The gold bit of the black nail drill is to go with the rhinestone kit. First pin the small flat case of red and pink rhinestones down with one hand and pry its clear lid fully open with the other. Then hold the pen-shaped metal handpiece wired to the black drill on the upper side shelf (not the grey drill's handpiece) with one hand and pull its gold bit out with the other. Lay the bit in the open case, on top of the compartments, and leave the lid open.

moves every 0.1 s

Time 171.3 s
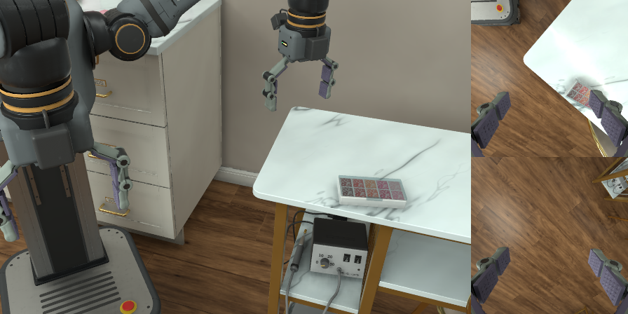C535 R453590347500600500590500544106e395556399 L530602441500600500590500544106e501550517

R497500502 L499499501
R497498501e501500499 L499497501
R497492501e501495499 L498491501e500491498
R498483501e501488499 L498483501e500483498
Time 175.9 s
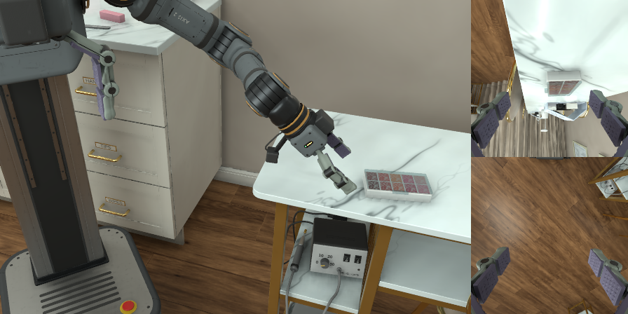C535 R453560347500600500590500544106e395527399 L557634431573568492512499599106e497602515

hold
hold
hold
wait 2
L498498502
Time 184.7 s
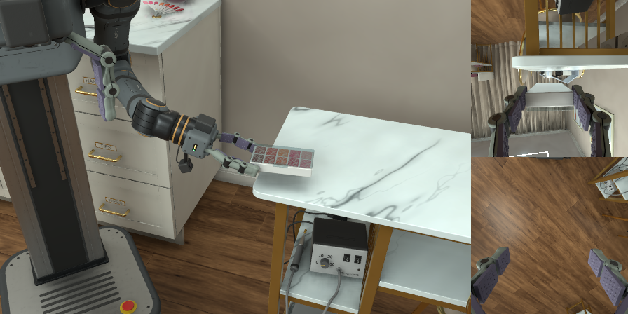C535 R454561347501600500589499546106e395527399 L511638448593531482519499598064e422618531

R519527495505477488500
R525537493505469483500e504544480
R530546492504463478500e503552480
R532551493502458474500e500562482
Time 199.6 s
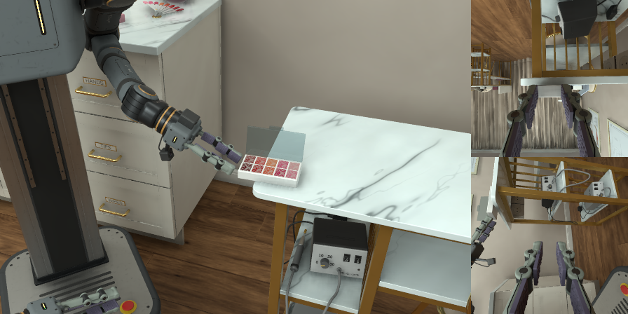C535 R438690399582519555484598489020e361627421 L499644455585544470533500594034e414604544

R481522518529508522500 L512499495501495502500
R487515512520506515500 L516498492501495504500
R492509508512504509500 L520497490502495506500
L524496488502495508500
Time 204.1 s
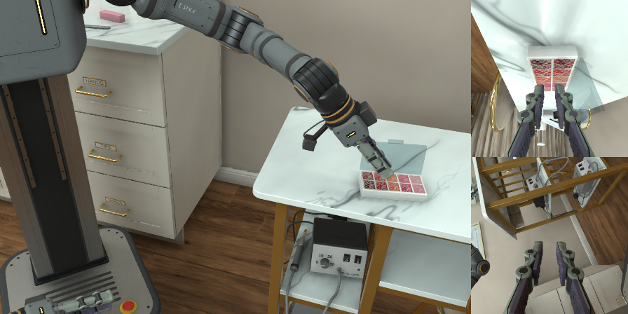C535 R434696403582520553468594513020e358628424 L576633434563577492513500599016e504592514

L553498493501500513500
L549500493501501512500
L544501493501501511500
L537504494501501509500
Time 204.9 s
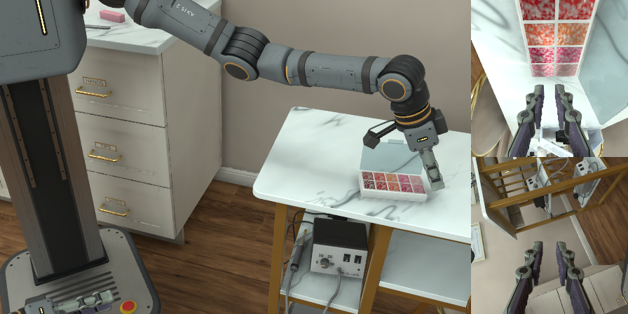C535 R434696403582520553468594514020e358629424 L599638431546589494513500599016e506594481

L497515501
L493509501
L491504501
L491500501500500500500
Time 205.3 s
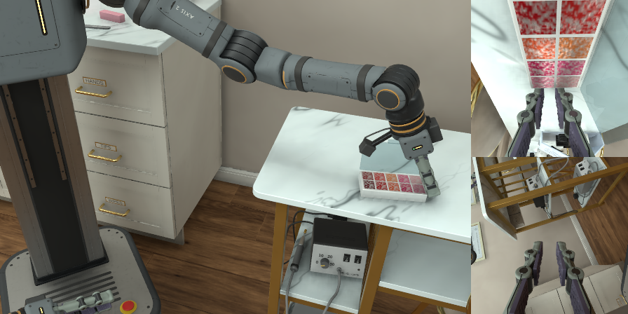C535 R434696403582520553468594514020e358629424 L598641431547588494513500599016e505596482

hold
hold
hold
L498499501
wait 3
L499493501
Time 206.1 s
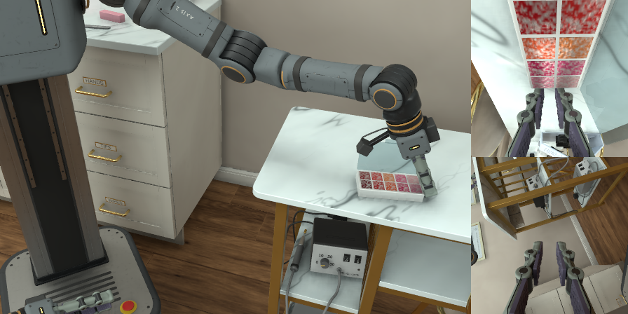C535 R434696403582520554468594514020e358628424 L597641431546588494513500599016e505596483

L499487501
L497477498499501500500
L490470494498502501500
L474470487497504503500
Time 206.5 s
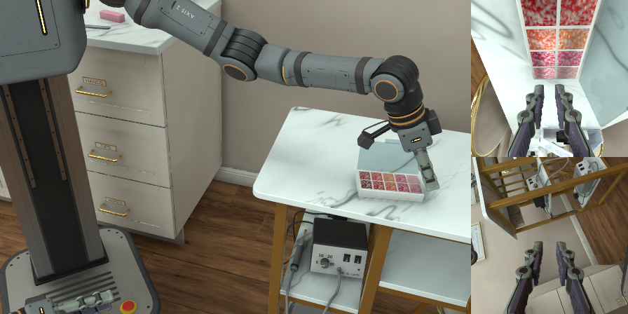C535 R434696403582520554468594514020e358629424 L596636430546588493514501599016e506595484

L456475480496506504500
L440484475495507505500
L428492472494508506513
L421499473494509507500
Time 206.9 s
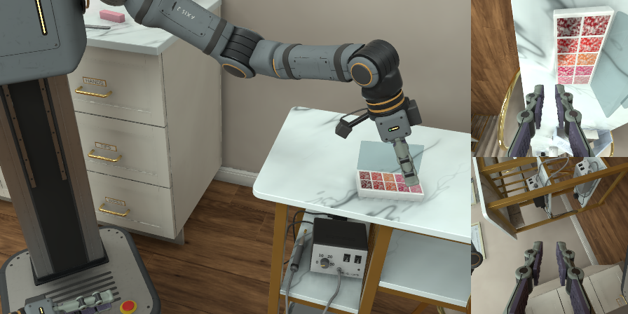C535 R434696403582520554468594514020e358628424 L580630423542590486520506598016e505597492

L418505474493510508500
L417511477493510509500
L416515480492510510500
L416519484492509511500
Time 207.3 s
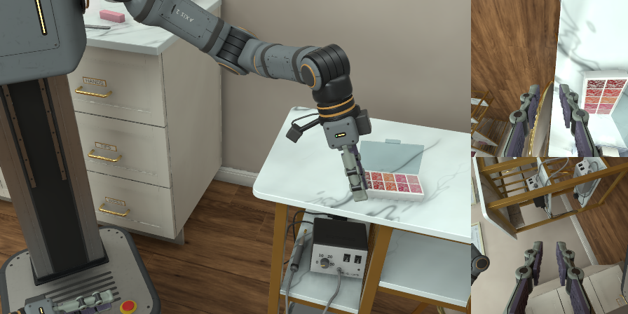C535 R434696403582520554468594514020e358628424 L555632416533591475529515594029e502600502

L416522487491509512500
L417526491491508513500
L417528494491508514500
L418531499490507516500
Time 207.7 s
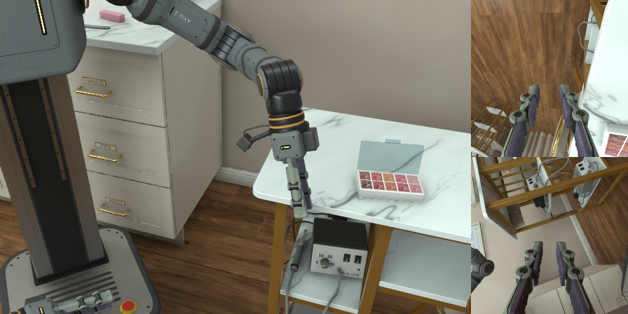C535 R434696403582520554468594514020e358628424 L532639413522591466535526590029e499601511

L419533503490507517500
L421536508490505520500
L423538513490504521500
L427541519489501524500
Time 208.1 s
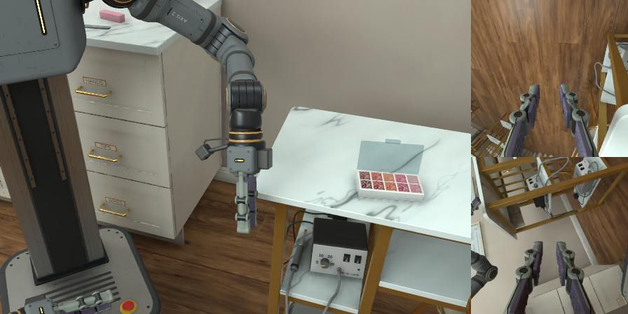C535 R434696403582520554468594514020e358628424 L504652415500589455534543584029e494601521

L433544525489497525500
L445549533491491527500
L459553540493486528500
L478557546495480527500
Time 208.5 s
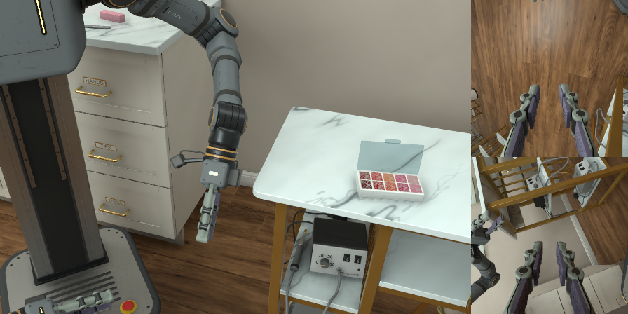C535 R434696403582520554468594514020e358628424 L487665422481582446518557580029e489598533

L496558550497476525500
L514558552500472523500
L527556553502469520500
L538553551502467517500
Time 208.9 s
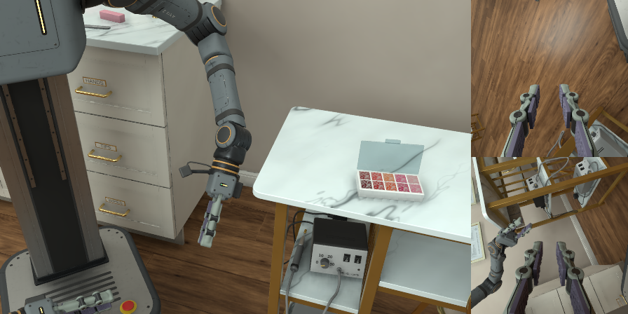C535 R434696403582520553468594514020e358628424 L486684438474574438481559578029e482598540

L547549549502466515500
L556543544500465512500
L563537539498464509500
L570529533497464506500
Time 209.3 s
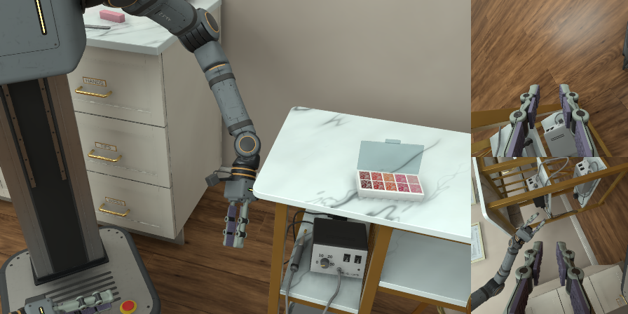C535 R434696403582520553468594514020e358628424 L504701453488571430440551562029e477603539

L573522526495465504500
L567514518495470501500
L556508512495476500500
L537503506497484499500
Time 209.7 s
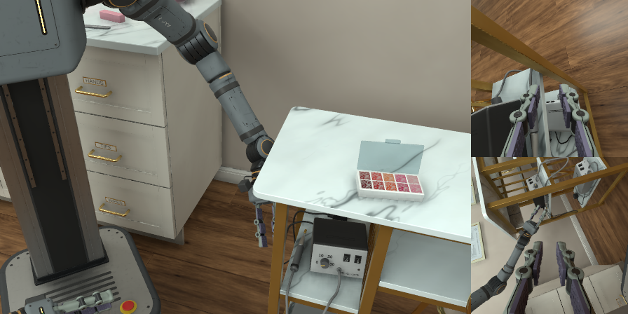C535 R434696403582520553468594514020e358628424 L524707460507567426422550538029e477608534

L521500502498490499500
hold
hold
hold
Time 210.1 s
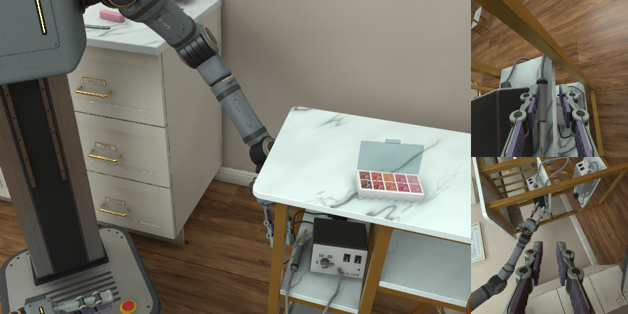C535 R434696403582520553468594514020e358628424 L531708461516566426419551528029e477609532

hold
hold
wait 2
L502500499500500501497
L506503498501500502500
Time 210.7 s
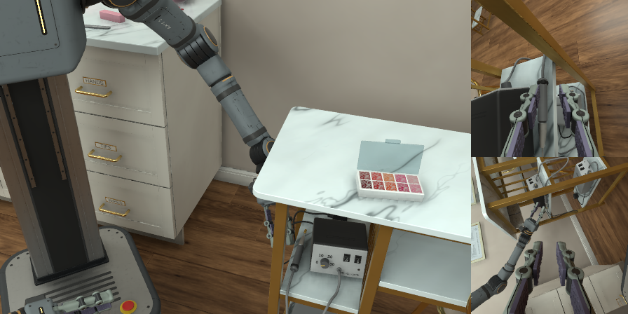C535 R434696403582520553468594514020e358628424 L531708460516566426419551528029e477609532

L513506495502500504500
L518509494502500506500
L520511493503500508500
L518513494503500509500
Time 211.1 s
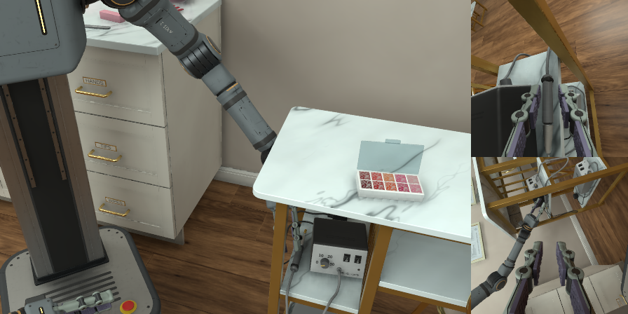C535 R434696403582520553468594514020e358628424 L536711459512568427416546529026e479613525

L514513496503500509500
L509513498503500508500
L504510499503500506500
L502507499502500505500
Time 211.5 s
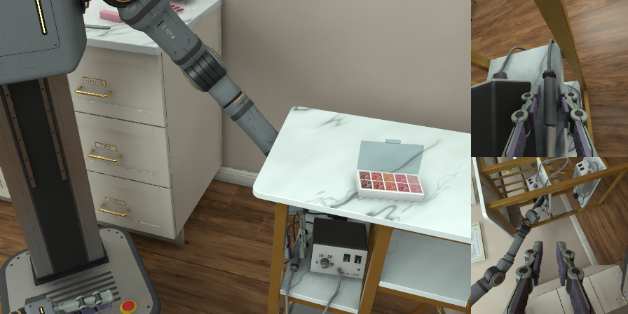C535 R434696403582520553468594514020e358628424 L540715457505571430412537530026e482616513

hold
L500502500
L500502500501500500500
L500502500501500499474
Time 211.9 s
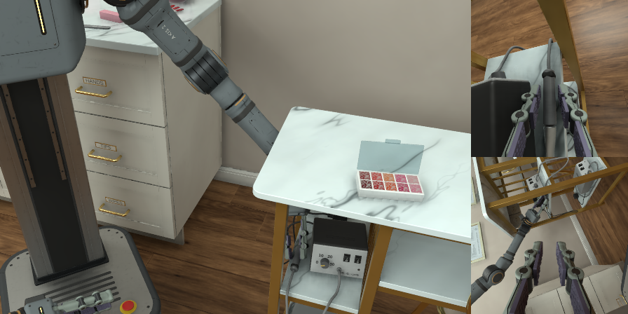C535 R434696403582520553468594514020e358628424 L540716457503572430411534531026e484616510

hold
hold
hold
L501501499
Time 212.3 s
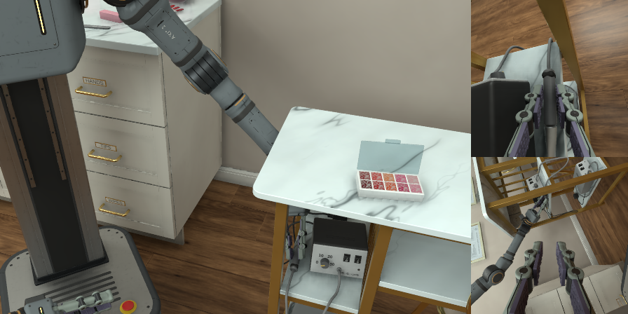C535 R434696403582520553468594514020e358628424 L540716457503572430411534531018e484616510

hold
hold
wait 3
L500499500
L500497500
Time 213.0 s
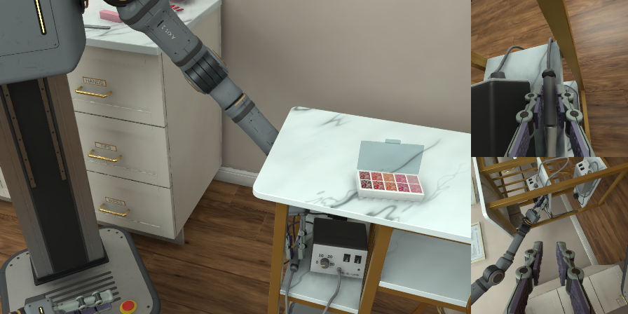C535 R434696403582520554468594514020e358628424 L540716457504572430411534531017e483616511

L499494502499499496500
L498490504498499494500
L496489506498499493500
L496489505498500494500
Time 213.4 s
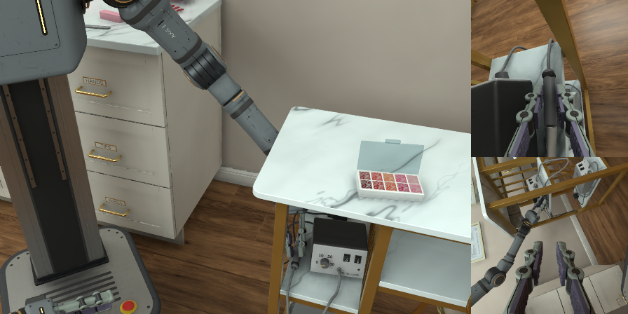C535 R434696403582520554468594514020e358628424 L540714458508571430413539530017e482615517

L497493504498500496500
L498495502
hold
hold
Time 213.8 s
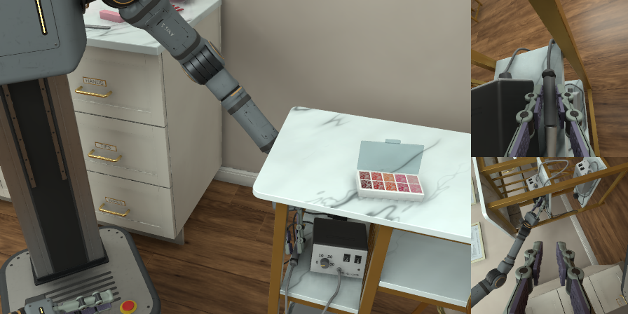C535 R434696403582520554468594514020e358628424 L540713459510569429414542529017e481614520

hold
L497497505499496502500
L493496511499492505500
L485495521497485511500
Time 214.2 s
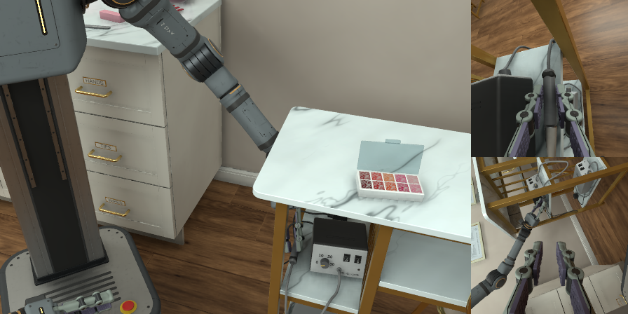C535 R434696403582520554468594514020e358628424 L539712460511569429412540526017e480614522

L476495527496479516500
L464498528495474522500
L455502525495472525500
L449505516494471526500
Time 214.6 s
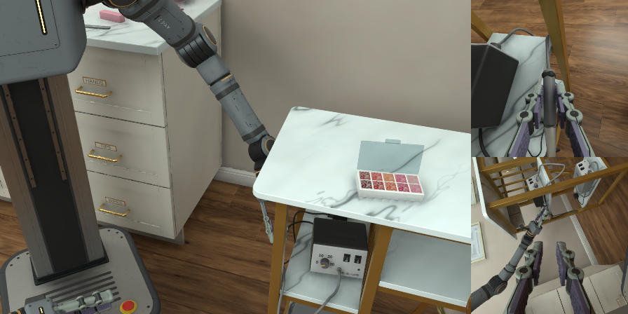C535 R434696403582520554468594514020e358628424 L528712469515569430402518496017e476609533

L447506507493470526500
L447505496492470525500
L450504487491470524500
L454502477490469523500
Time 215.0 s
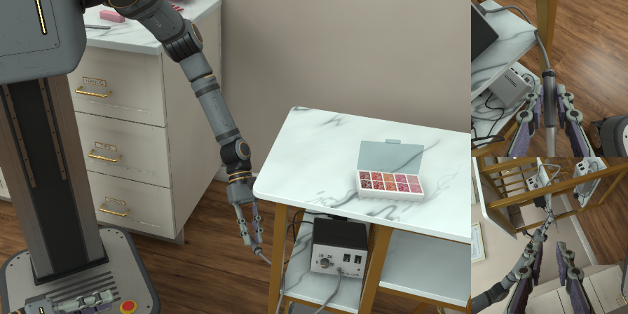C535 R434696403582520554468594514020e358628424 L512714468520568430408489463017e467609540

L458500469489468523500
R501500501 L461497463489468522500
R503500502 L464495459489469521500
R506501504 L468493458489471519500
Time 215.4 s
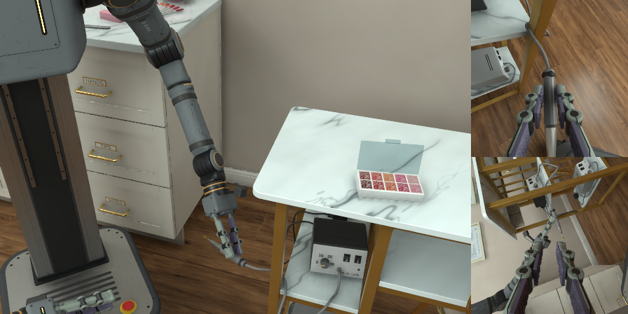C535 R435696404582520554468594514020e358628424 L500714457530566431433463436017e455613540

R510502507 L473492459489473517500
R514503510501500500500 L474492459490474516500
R517503512 L473491456490474517500
R517503512 L472490452490473518500
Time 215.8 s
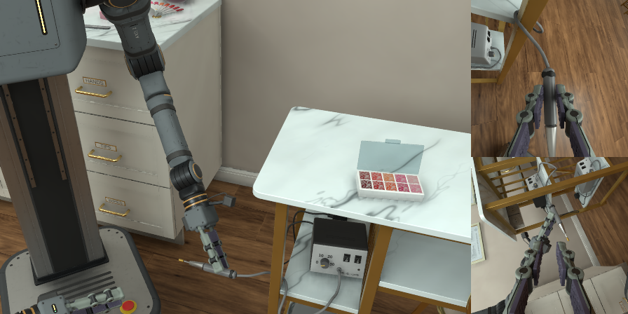C535 R440697407582520554468594514020e362627423 L492712443539566435464446424018e443619534

R513502510 L471490451490473518500
R509501507 L471488449490473519500
L471487448491474519500
L473486450491476518500
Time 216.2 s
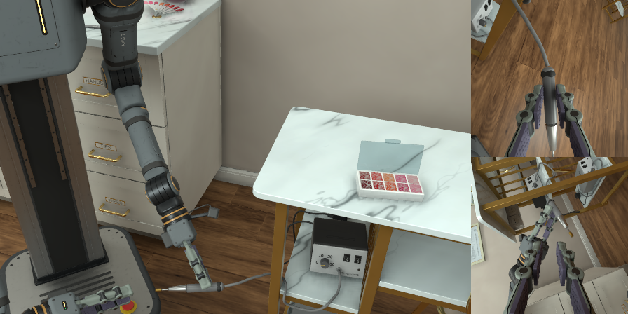C535 R443698409582520554468594514020e364626423 L483709428544569443502435424018e430624523

L477486456492480516500
R499499501 L482488466494486512500
L488491477496492508500
L491493484
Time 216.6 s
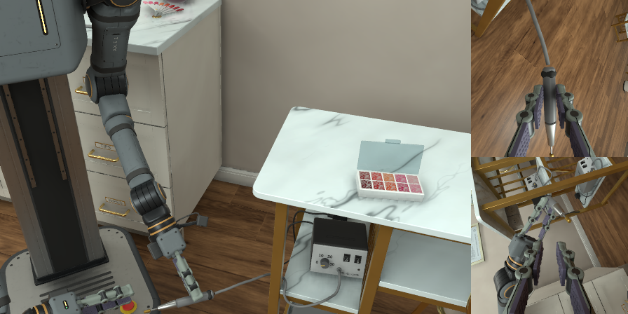C535 R443698409582520554468594514020e364627423 L479707419545572448524434429017e422627513

hold
R499499500
hold
hold
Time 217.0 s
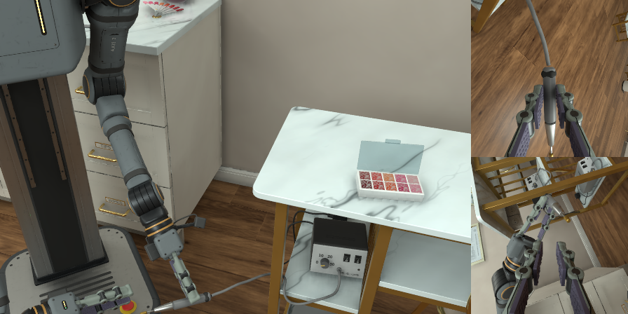C535 R443698409582520554468594514020e364627423 L478706418544573447525433430017e421627512

R499499501
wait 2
R499499500499499499500 L499496499498501500500
R500499500498499498500 L500495501497500501500
R501499499493497495500 L501492505496499502500
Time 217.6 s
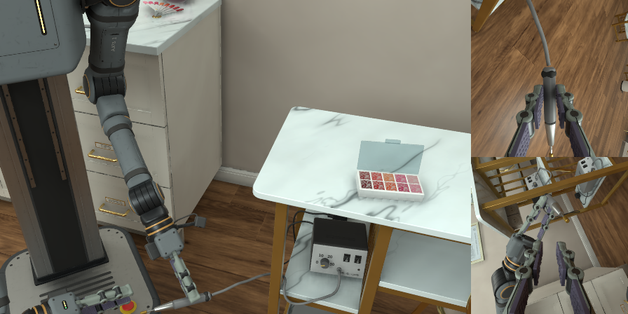C535 R443698409582520554468594514020e364626422 L478706418544572447526433430017e421626513

R502499498487495493500 L502490508495497503500
R504499497480493489500 L502489511494496503500
R505499497476491487500 L503488512494495503500
R505499496473490485500 L503490511495496503500
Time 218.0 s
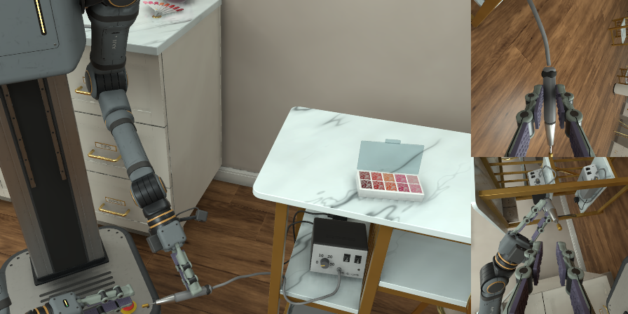C535 R444698408580522556478597494020e366625420 L478703421543571444532430436017e422625517

R506499495472489484500 L502491509496497503500
R505500496472489484500 L501494505497498502500
R506499496472489484500 L500496503
R505499497472489485500
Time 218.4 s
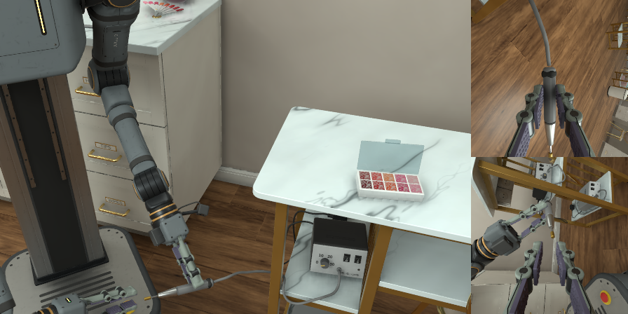C535 R446698407577526558497593463020e368623417 L479701423543570443536429439017e422624520

R505499496472489485500
R504499497476491487500
R503499498481493490500
R502499499488496493500
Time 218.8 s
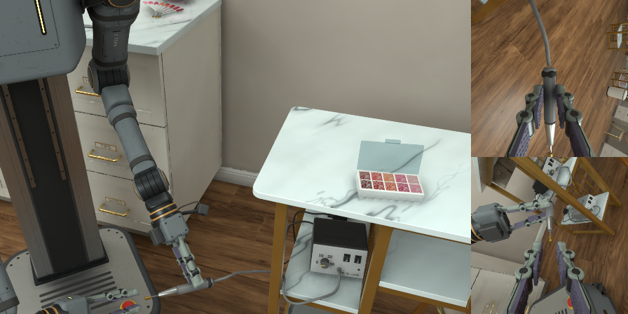C535 R447698405575531558514578439020e369623419 L479701423543570443536429439017e422624520

hold
hold
hold
hold
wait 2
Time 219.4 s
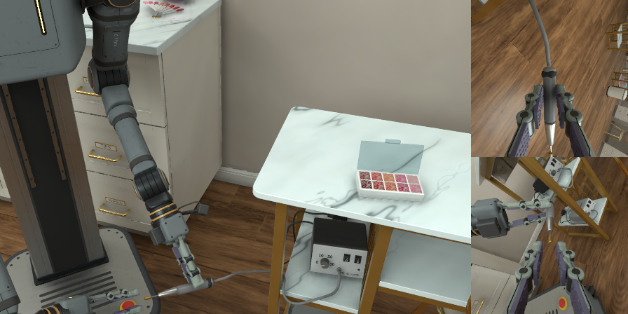C535 R448698405575532557518574435020e369624419 L479701423543570443536429439017e422624520

L500499500
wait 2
R501500501
R503501502
R506502504
R507503507
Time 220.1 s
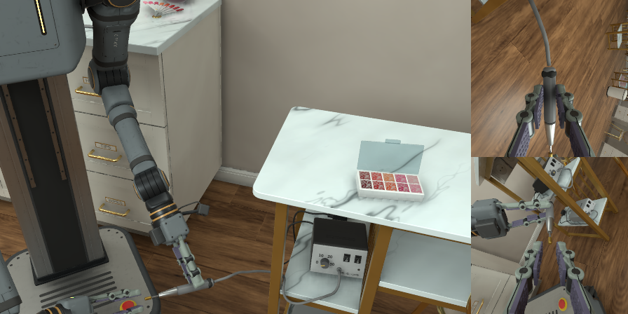C535 R448699405575532557518574435020e370623418 L479701423543570443536429439017e422624520

R508503507
R507502507
R505501505
L499499500
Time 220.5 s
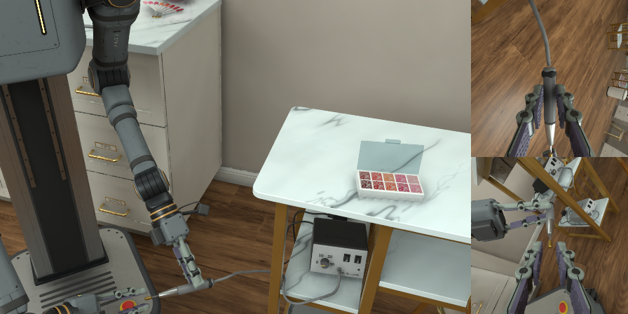C535 R451700408575532557518574435020e373620415 L479701423543570443536429439017e422624520

R501500501
hold
hold
R499499501499499500480
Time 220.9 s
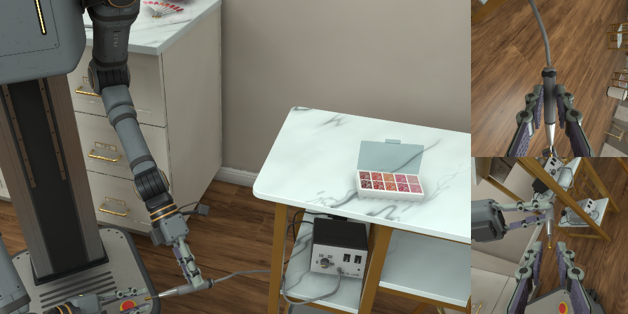C535 R452700408575532557518574435020e374619414 L479701423543570443536429439017e422624520

hold
hold
R500499501500500500500
hold
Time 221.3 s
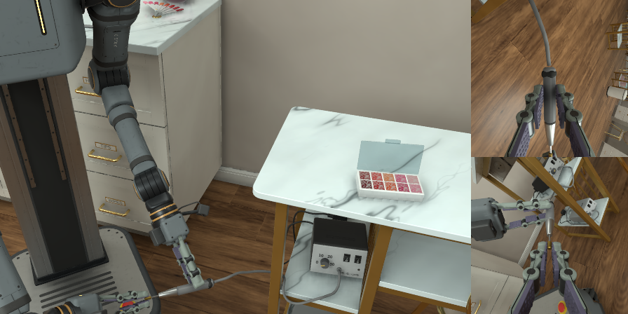C535 R452700408575533558518573435006e374619414 L479701423543570443536429439017e422624520

hold
hold
hold
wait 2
R498498500
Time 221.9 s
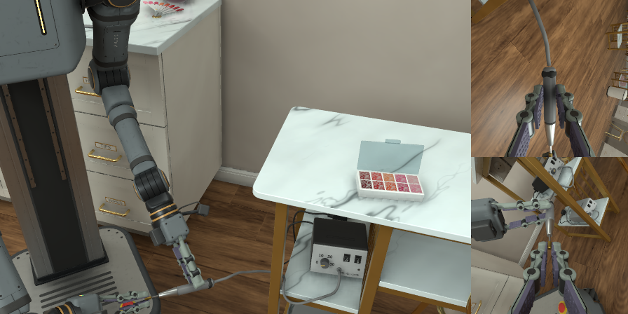C535 R452700408575533558518574435005e374619413 L479701423543570443536429439017e422624520

R496498499
R493498498
R488498496
R485497494
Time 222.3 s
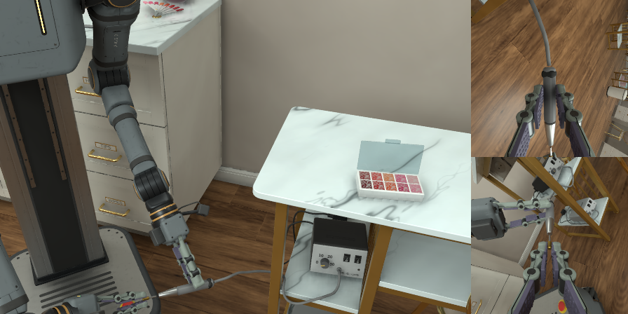C535 R451700407575533558518574435005e372621416 L479701423543570443536429439017e422624520

R483497494
R485497495
R489497497
hold
